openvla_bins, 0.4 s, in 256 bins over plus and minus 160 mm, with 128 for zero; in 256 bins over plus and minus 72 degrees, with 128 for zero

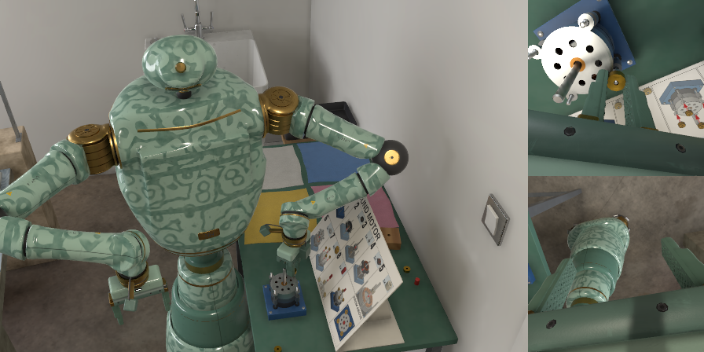R -279 314 1300, 3 77 64, -94 23 -24, 98. L 84 267 1608, 1 77 63, 52 -55 65, 19. Base. Camera 1335, -2 -77 -63

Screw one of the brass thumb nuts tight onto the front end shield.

128 128 128 128 128 128 226 129 128 128 129 174 166 35 128 128 128
